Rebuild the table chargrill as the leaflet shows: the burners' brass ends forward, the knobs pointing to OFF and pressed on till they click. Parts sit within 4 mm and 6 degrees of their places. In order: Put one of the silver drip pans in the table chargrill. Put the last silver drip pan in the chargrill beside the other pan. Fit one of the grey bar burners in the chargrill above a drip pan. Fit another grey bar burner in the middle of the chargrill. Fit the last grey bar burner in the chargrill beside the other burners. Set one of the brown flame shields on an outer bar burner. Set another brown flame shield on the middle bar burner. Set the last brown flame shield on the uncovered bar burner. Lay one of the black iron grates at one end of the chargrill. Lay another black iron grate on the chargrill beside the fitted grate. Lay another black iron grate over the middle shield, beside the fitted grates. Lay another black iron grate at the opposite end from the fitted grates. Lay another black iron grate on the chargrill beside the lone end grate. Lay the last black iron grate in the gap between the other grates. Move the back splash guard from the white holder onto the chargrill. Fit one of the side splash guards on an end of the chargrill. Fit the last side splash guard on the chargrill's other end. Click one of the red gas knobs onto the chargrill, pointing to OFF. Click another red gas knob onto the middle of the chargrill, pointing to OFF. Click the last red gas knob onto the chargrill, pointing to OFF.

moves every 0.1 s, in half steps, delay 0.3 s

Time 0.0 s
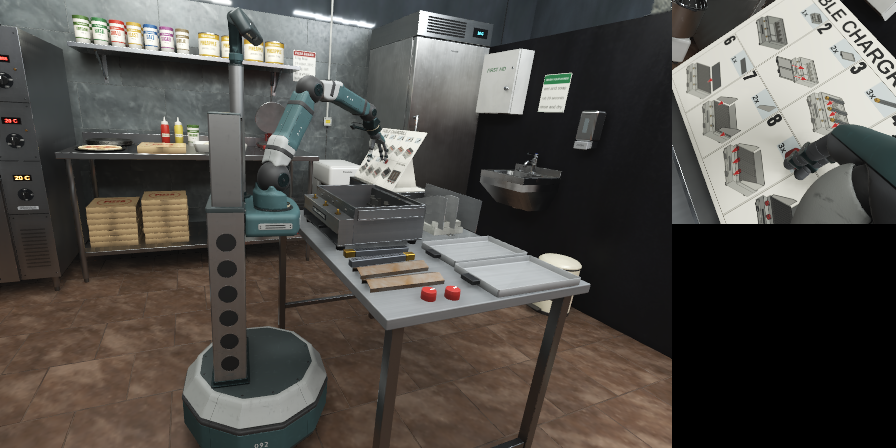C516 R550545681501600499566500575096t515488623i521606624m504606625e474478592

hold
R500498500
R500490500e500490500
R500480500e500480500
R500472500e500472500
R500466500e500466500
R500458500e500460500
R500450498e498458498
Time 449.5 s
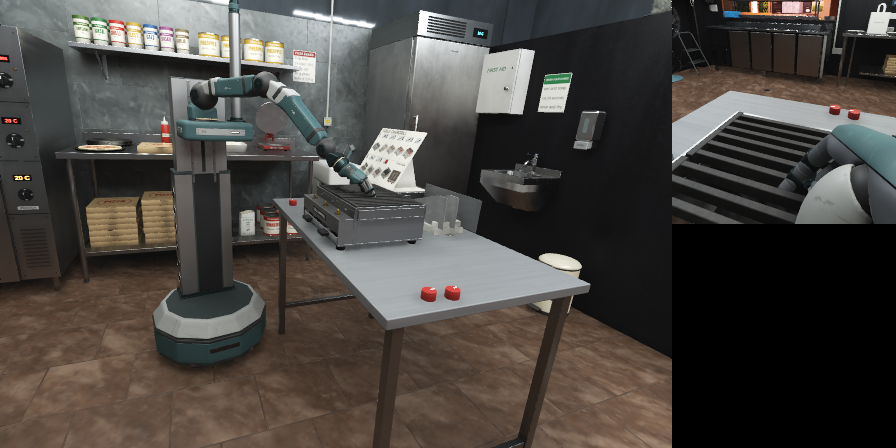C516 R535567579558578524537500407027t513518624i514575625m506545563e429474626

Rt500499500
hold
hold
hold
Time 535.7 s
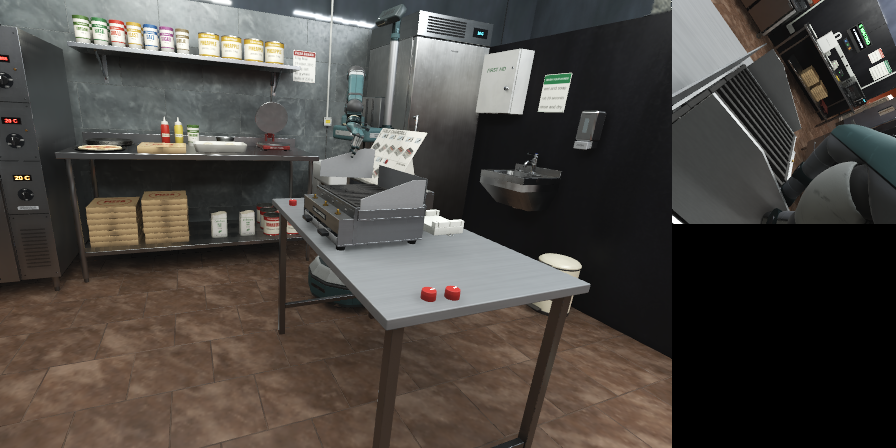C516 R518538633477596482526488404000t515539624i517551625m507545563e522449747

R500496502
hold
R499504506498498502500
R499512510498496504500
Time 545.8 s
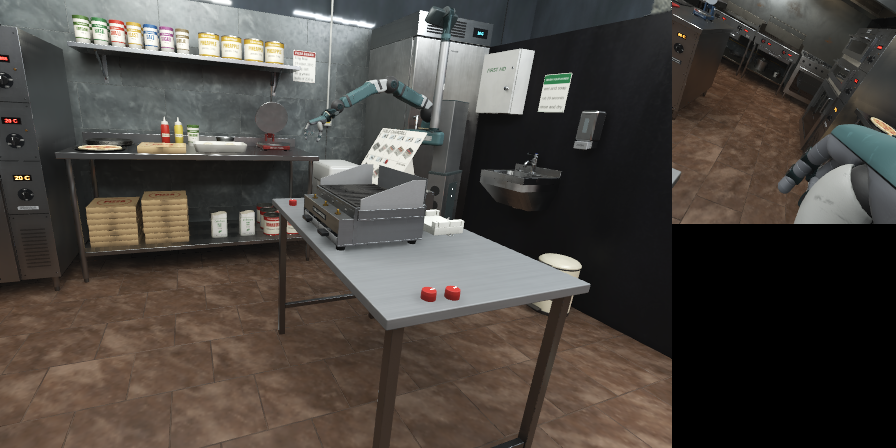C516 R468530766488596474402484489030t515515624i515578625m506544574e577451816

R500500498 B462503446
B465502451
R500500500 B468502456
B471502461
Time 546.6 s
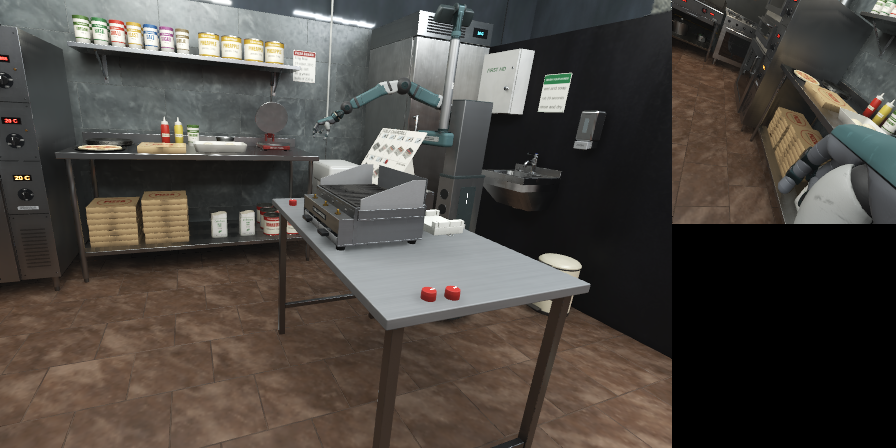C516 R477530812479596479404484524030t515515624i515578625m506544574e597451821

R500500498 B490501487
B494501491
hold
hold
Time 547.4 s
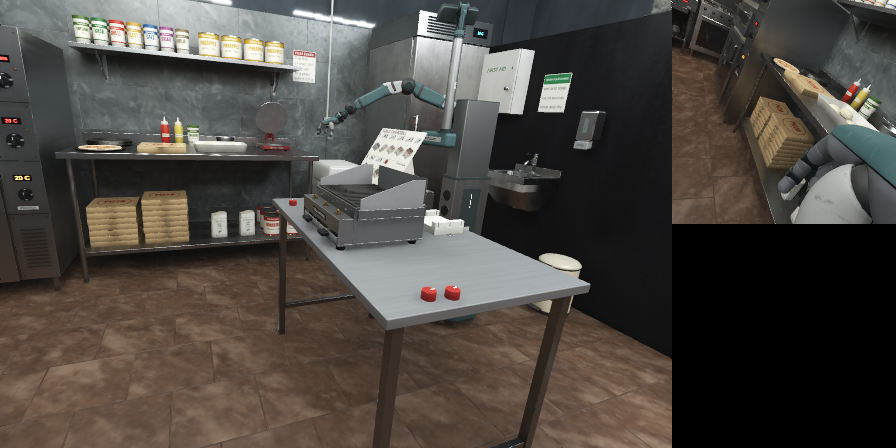C516 R482530820478596481407485532030t515515624i515578625m506544574e603451820

hold
hold
hold
B500500500
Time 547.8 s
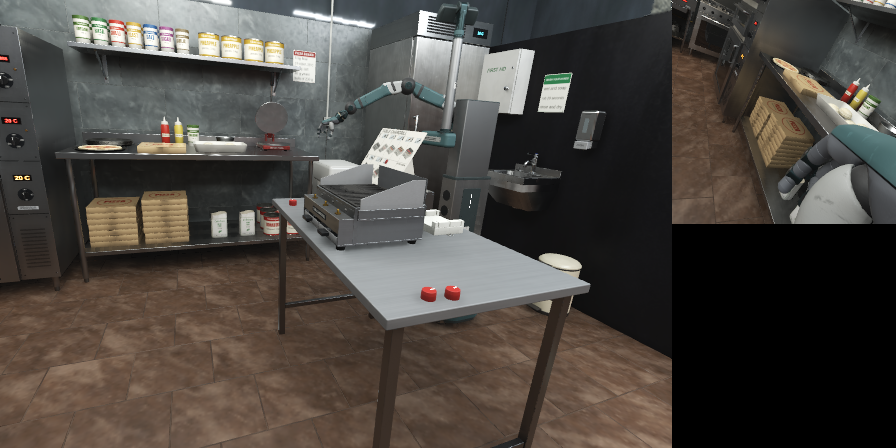C516 R482530821478596481407485533030t515515624i515578625m506544574e603451820

B498500500
B494500500
B490500500
B486500502
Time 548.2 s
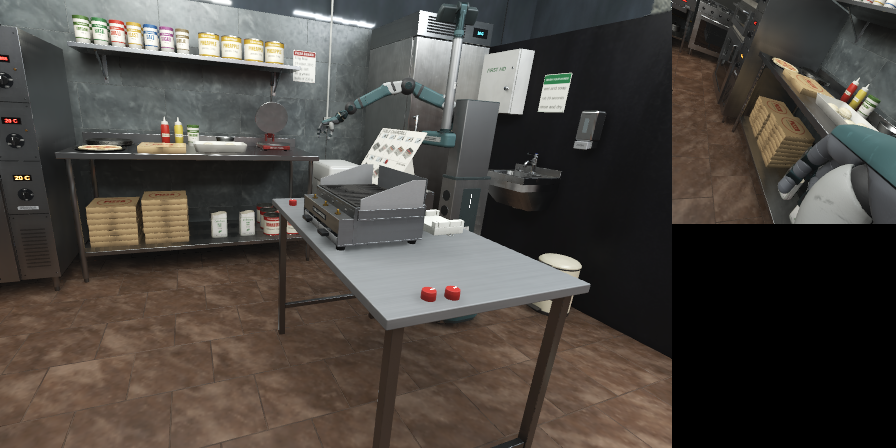C516 R482530822478596481407485533030t515515624i515578625m506544574e603451820

B481500502
B477500503
B473500504
B469499504
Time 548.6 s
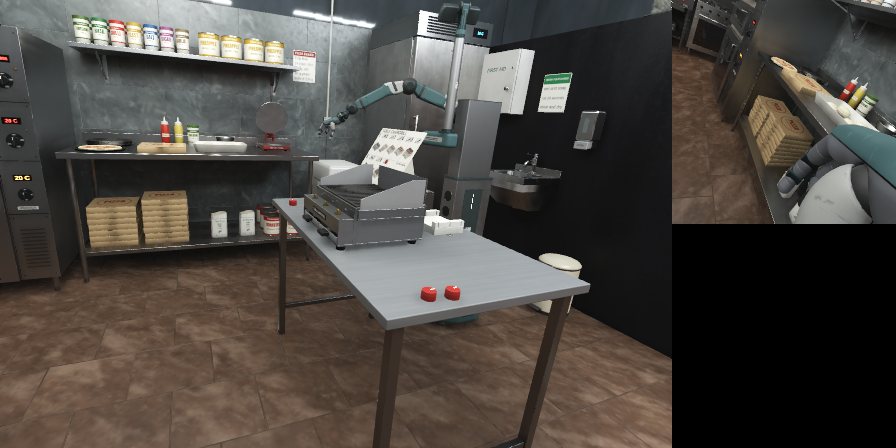C516 R484530819477596481407485534030t515515624i515578625m506544574e605451817

B465499504
B462499502
B458499501
B454499500
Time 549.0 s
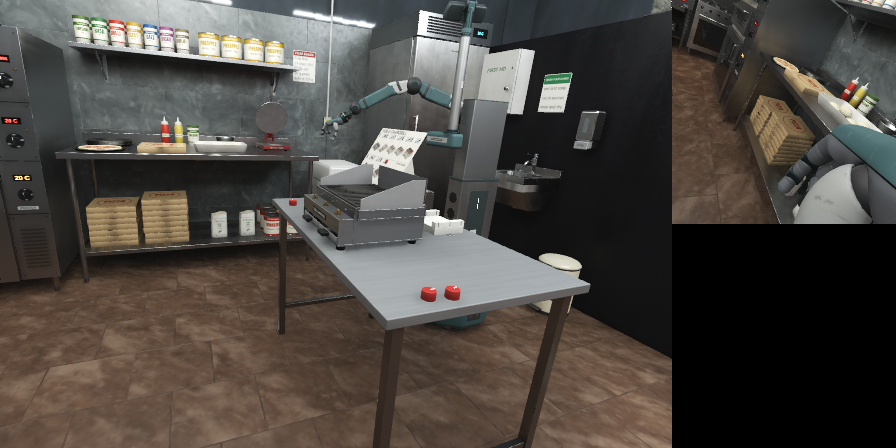C516 R489531810477596482407485535030t515515624i515578625m506544574e609451808

B451499499
B448499497
B445499496
B442499495
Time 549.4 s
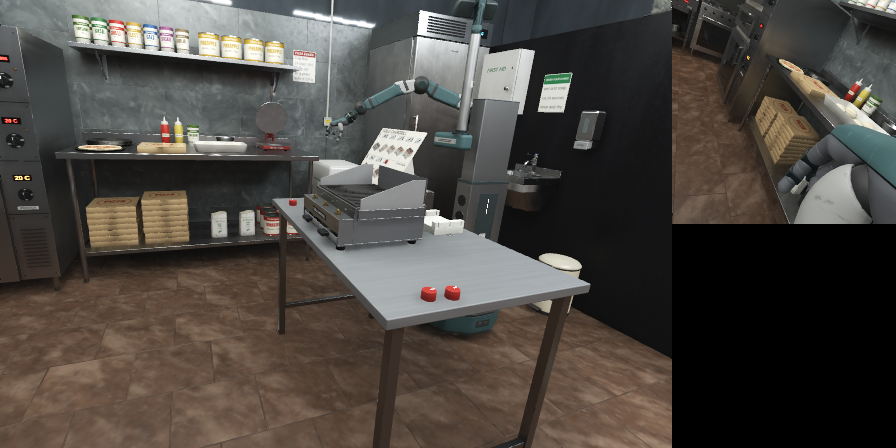C516 R497530794477596482408485535030t515515624i515578625m506544574e616451791

B439499494
B436499492
B435500492
B433500491
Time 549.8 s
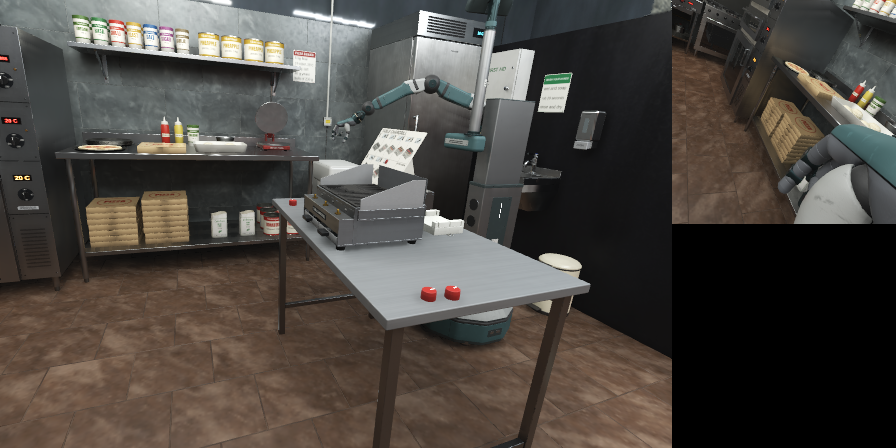C516 R506531773477596482408485536030t515515624i515578625m506544574e625451770

B431500492
B429500493
B428500492
B426500492
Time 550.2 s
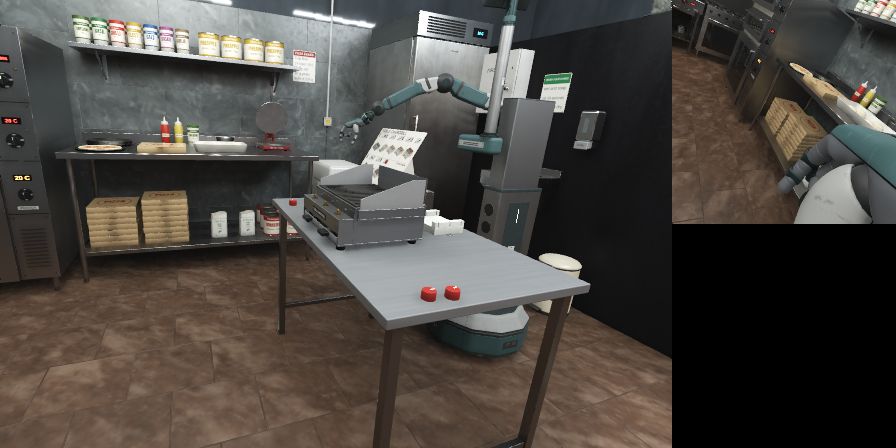C516 R517531751477596483409485538030t515515624i515578625m506544574e636451746

B425500492
B424500492
B424500492
B424500492
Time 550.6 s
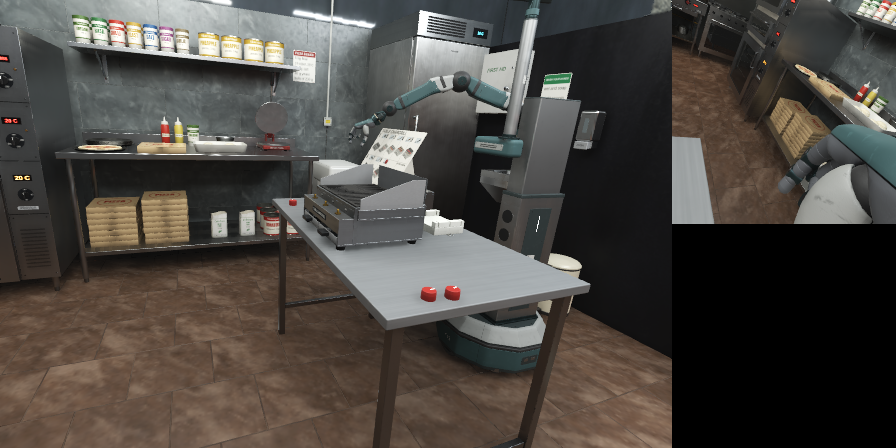C516 R529531725476596483410485540030t515515624i515578625m506544574e648451718

B424500492
B424500491
B424501491
B426501492
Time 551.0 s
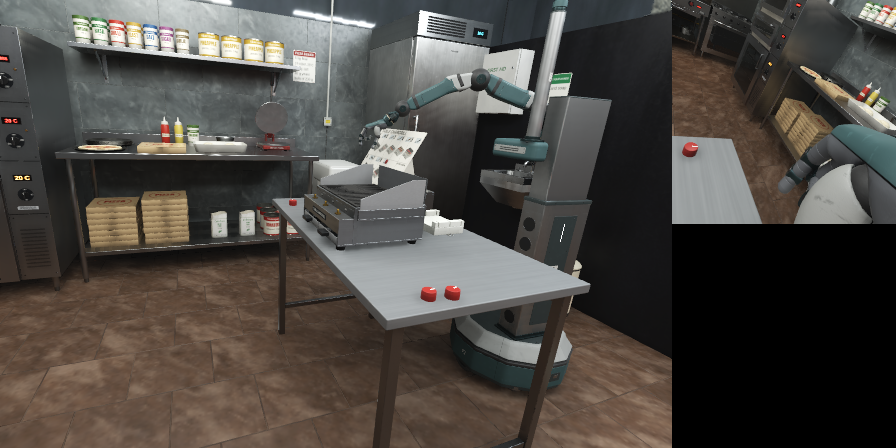C516 R540530698476596484411485542030t515515624i515578625m506544574e659451689

B426500494
B428500495
B429500493
B430501492
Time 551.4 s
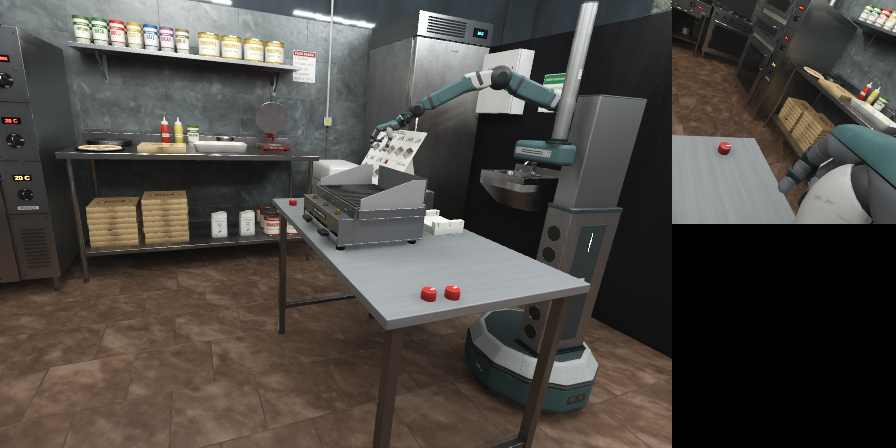C516 R551530672475596484412485544030t515515624i515578625m506544574e670451659

B432501492
B434500494
B437500496
B439500494
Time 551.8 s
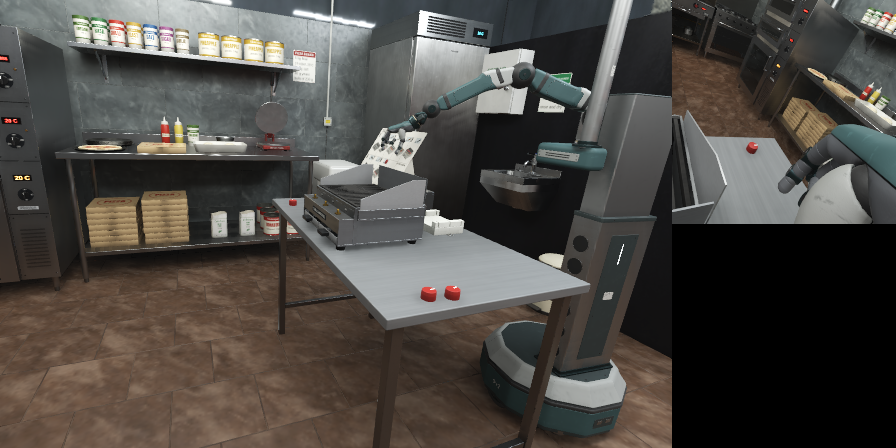C516 R561530647475596485413485546030t515515624i515578625m506544574e679451631

B442500494
B445500494
B447500494
B451500495
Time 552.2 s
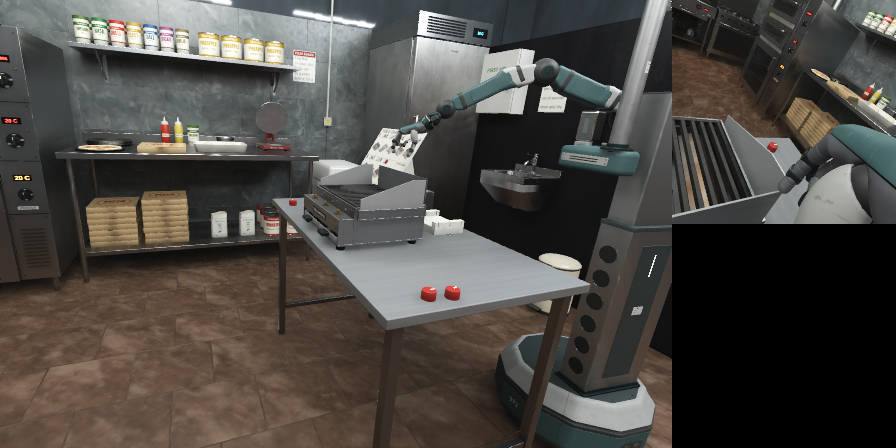C516 R569530624475596485413484547030t515515624i515578625m506544574e687451606

B454500495
B458500495
B462500496
B465500497
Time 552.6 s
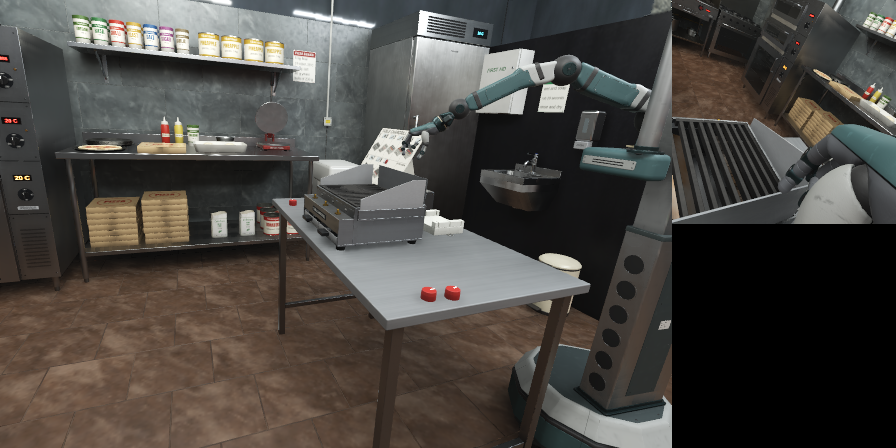C516 R575530605475596486414484549030t515515624i515578625m506544574e693451585

B469500497
B473500497
B478500498
B482500498
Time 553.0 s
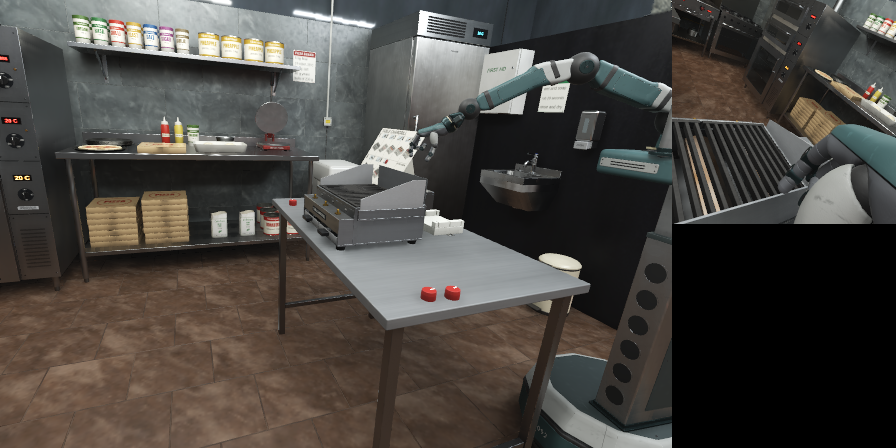C516 R580530591474596486414485549030t515515624i515578625m506544574e698451569

B485500499
B489500500
B494500500
hold
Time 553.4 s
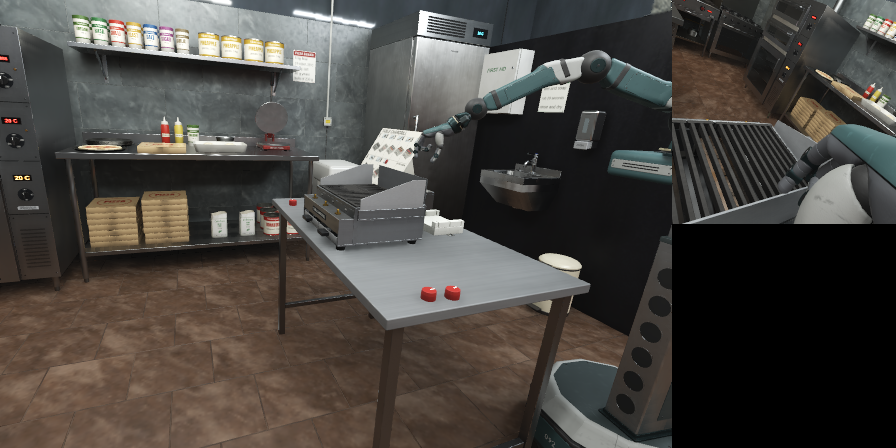C516 R582530584474596486415485550030t515515624i515578625m506544574e700451560

hold
hold
hold
B499500499
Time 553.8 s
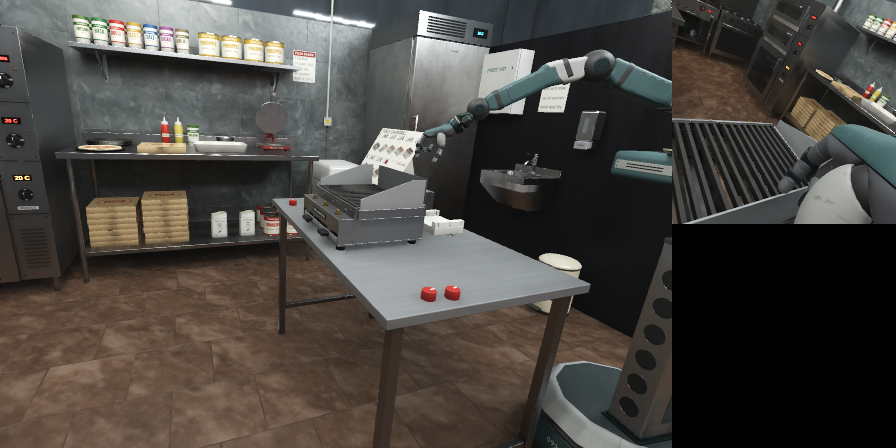C516 R583530582474596486415485550030t515515624i515578625m506544574e701451557

B495500494
B488500486
B481500477
R502498500 B473501468
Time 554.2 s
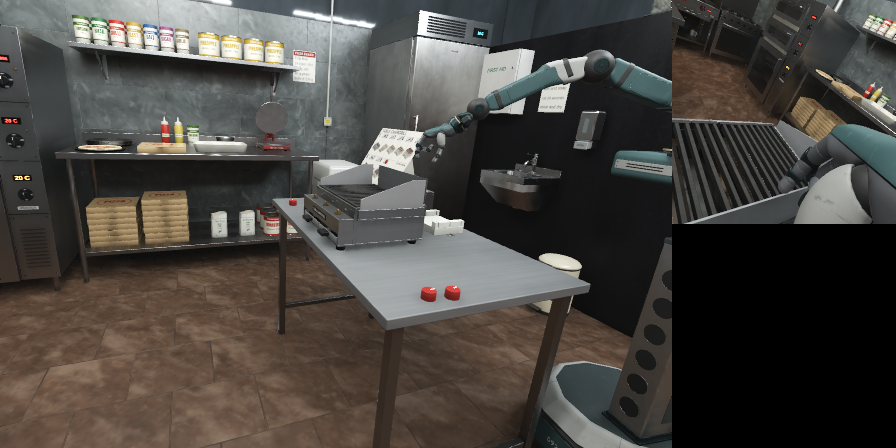C516 R583530582474596486415485551030t515515624i515578625m506544574e701451557

B466501460
B459502453
R502498498 B454502447
B448503440
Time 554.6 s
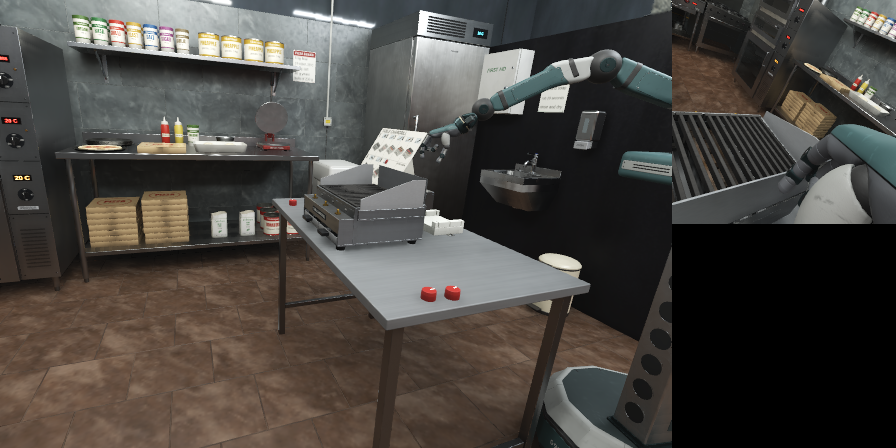C516 R590531588473596488419485557030t515515624i515578625m506544574e705451554

B443504434
B438504430
B435504428
R500500500 B432505423
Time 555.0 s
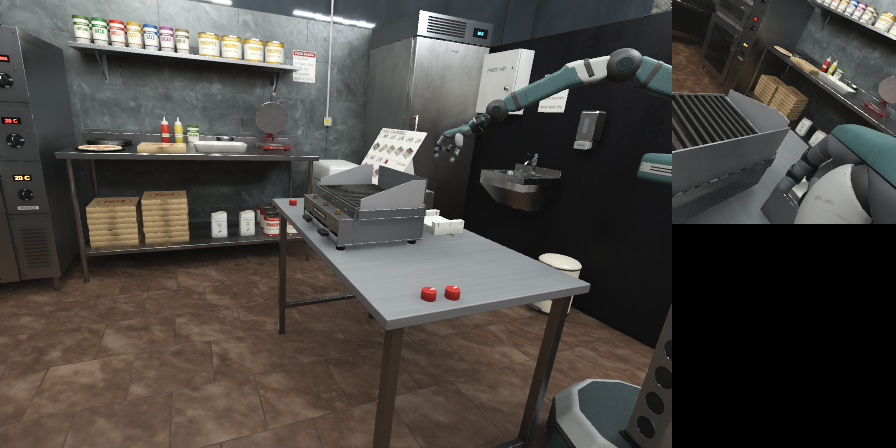C516 R607530598472596493430485569030t515515624i515578625m506544574e714451546

B430506419
B428506419
B427506420
B428506420
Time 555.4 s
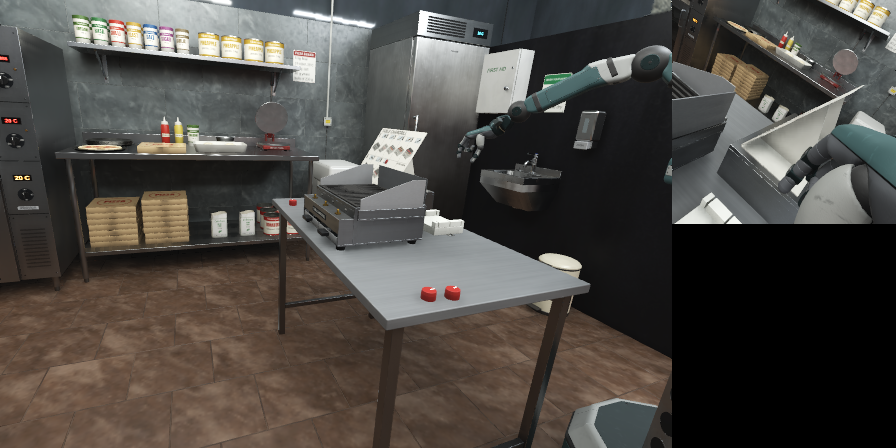C516 R632530607471596499447484584030t515515624i515578625m506544574e724451533

B429506421
B431505424
B433505427
B437505429
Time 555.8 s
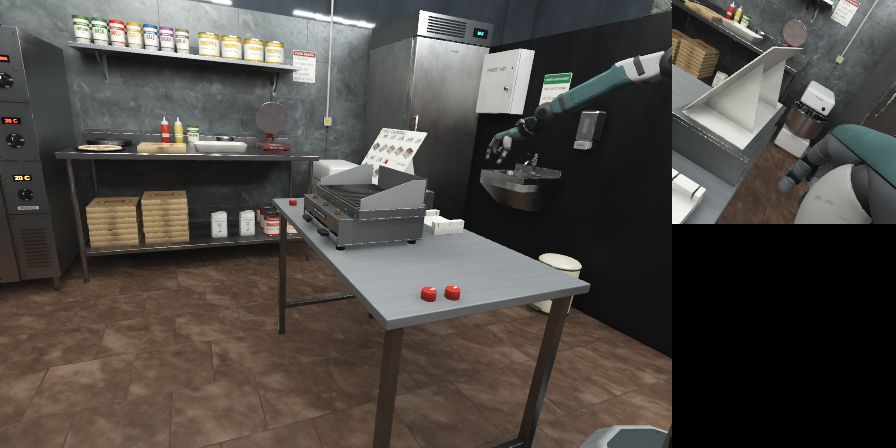C516 R661530610472596507470484594030t515515624i515578625m506544574e732451515

B440504433
B446504440
R498500500 B451503445
B456503452
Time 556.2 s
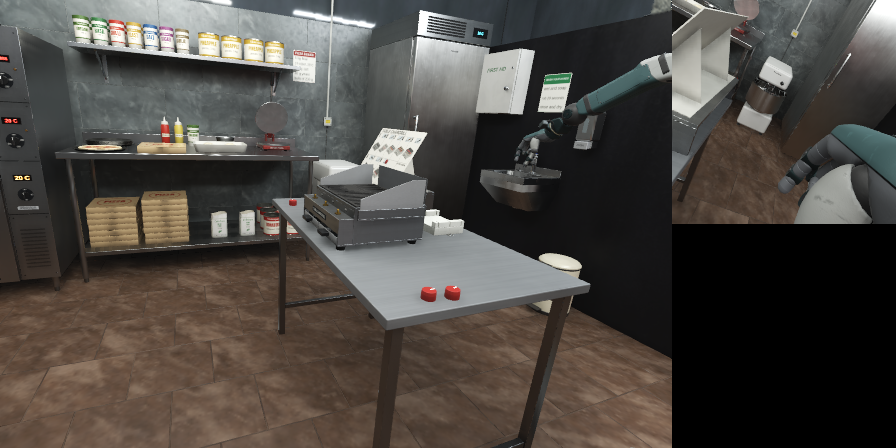C516 R686530606474596513492484598030t515515624i515578625m506544574e734451497

B463502459
R500500500 B470502467
B477502475
R500502502 B484501484
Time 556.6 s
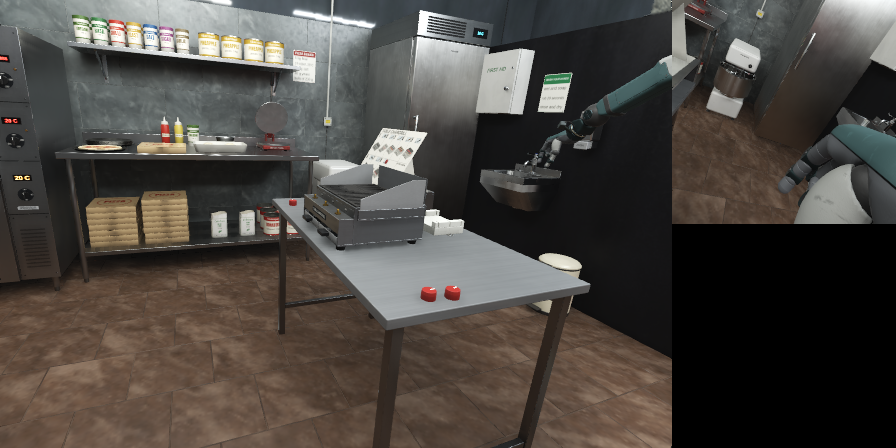C516 R703530599476596517508484598030t515515624i515578625m506544574e733451484

R498500500 B492501493
hold
hold
hold
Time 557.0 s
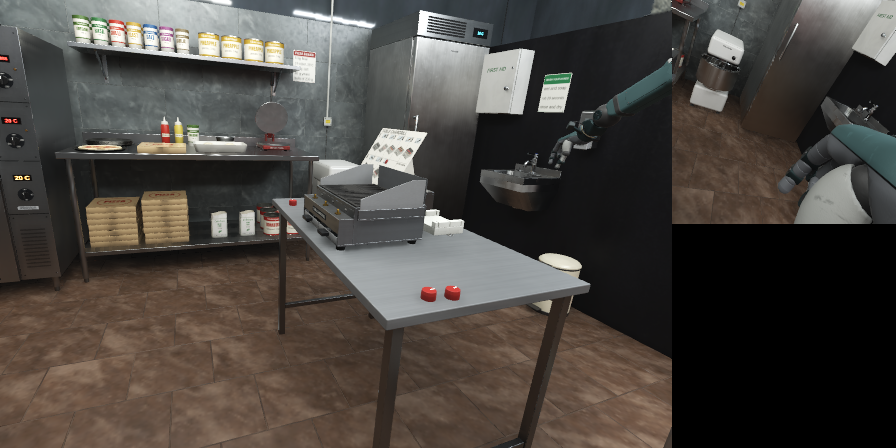C516 R709530596477596518514484598030t515515624i515578625m506544574e732451477

hold
R498500500
hold
hold
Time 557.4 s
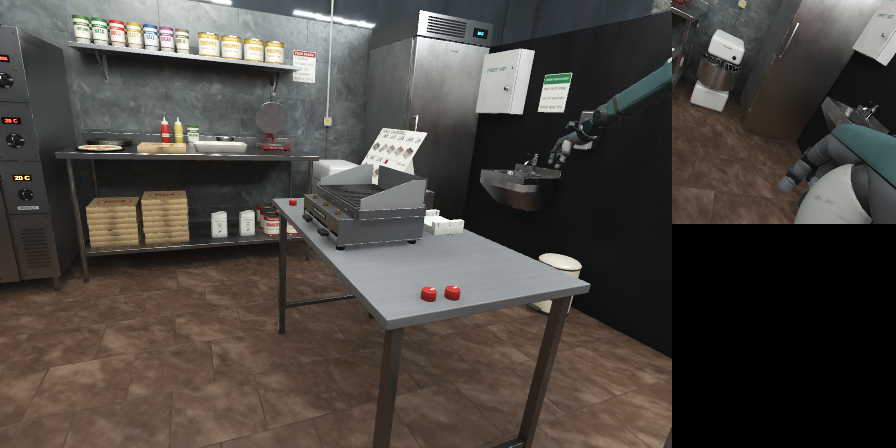C516 R709530596477596518514485598030t515515624i515578625m506544574e731451477

hold
hold
B499500500
B495500499
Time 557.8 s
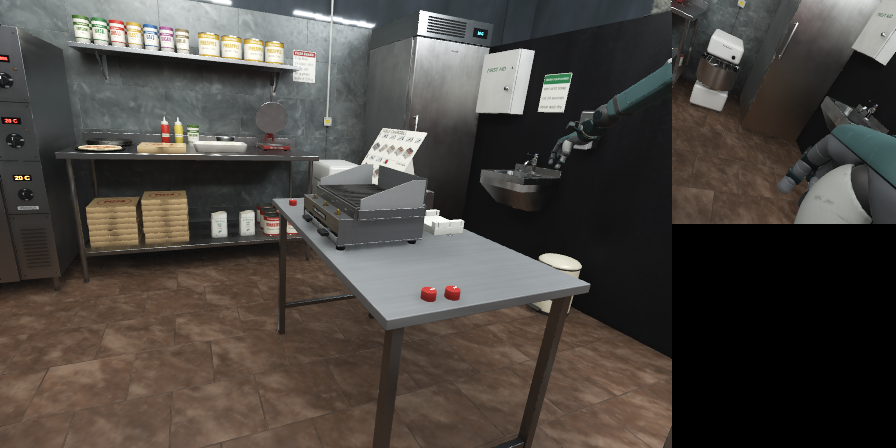C516 R710531596477596518514485598030t515515624i515578625m506544574e732451477

B487500496
B478500494
B468500495
B459500494
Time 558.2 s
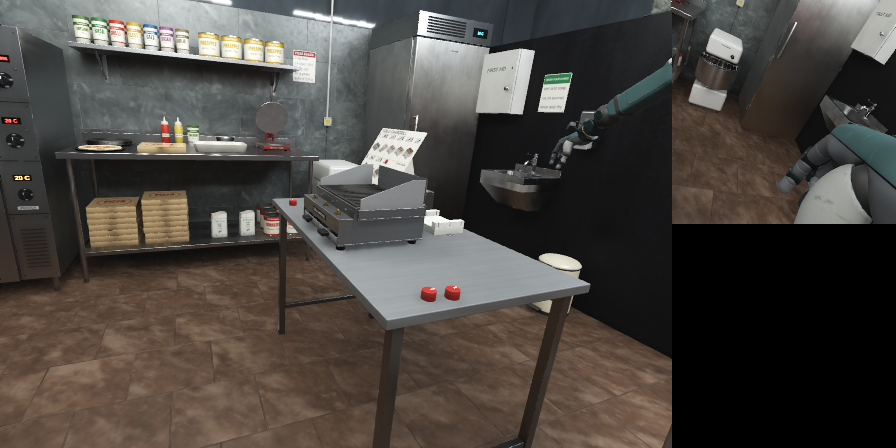C516 R711531596477596519515485598030t515515624i515578625m506544574e731451477

B452500491
B446500488
B440500485
B436500482
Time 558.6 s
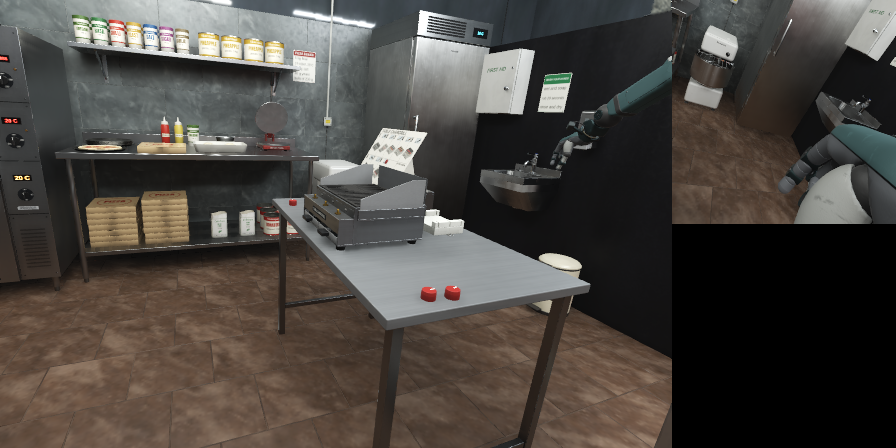C516 R706531588478596519519485597030t515515624i515578625m506544574e724451469

B432500480
B431500478
R502500500 B430500477
B432500477
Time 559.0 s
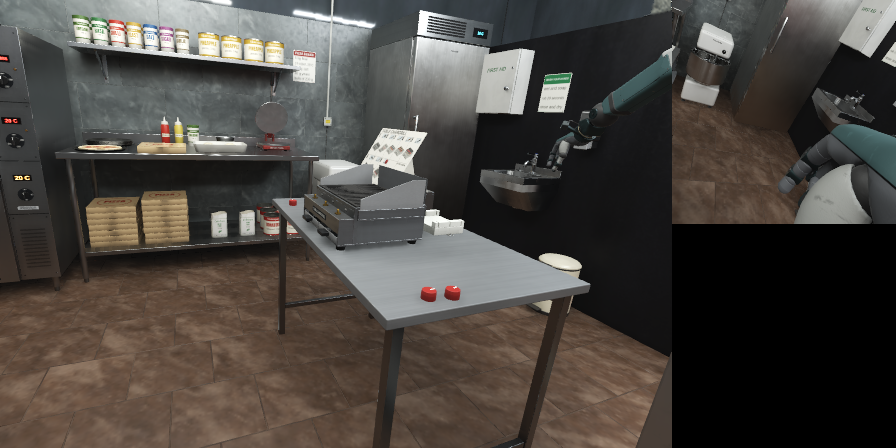C516 R694530574479596521524485596030t515515624i515578625m506544574e707451456

B434500477
B438501477
B442501478
B448500482
